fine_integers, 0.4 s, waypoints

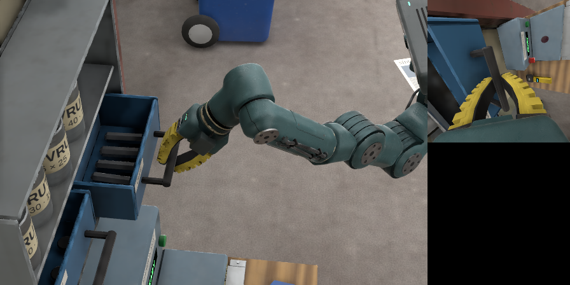R 446 -424 1349, 21 -57 -80, -27 75 -61, 11. Base. Camera 1229 59 2293, -64 -32 -70, -44 90 0
44576,-42391,134905,-4963,28315,-9544,1113,0,0,0

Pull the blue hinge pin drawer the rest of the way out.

43465,-39491,134902,-4973,28373,-9495,81,-20,-8,0
